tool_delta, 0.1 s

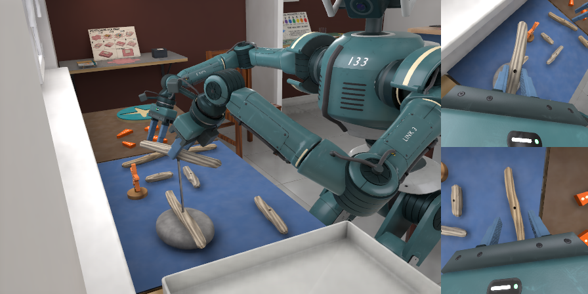R -255 465 1271, -33 90 -27, -63 0 78, 56. L -108 317 788, -52 76 40, 61 0 80, 24. Base. Camera 538, -2 37 93, 100 5 0

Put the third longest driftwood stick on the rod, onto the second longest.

R500500500 L493500508500500500487 B500500500
